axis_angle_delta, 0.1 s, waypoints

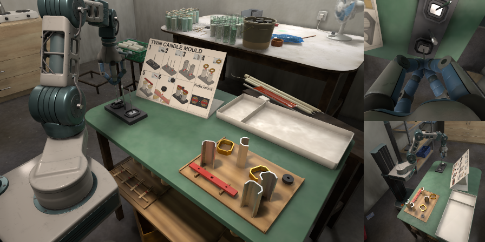R 526 324 148, -2 1 -100, -82 58 2, 0, tips 0 -9 157, 8 0 157, 0 9 157, -9 0 157. Base. Camera -123 -501 602, 68 48 -55, 58 -82 0

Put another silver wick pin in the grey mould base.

position: 0.0 -0.1 -0.1; rotation: 0.08 0.90 -0.44 0.4; thumb: 0.0 1.1 -0.6; index: -2.0 0.0 -1.3; middle: 0.0 -1.9 -1.2; ring: 1.9 0.0 -1.2
base: 0.0 0.0 0.0
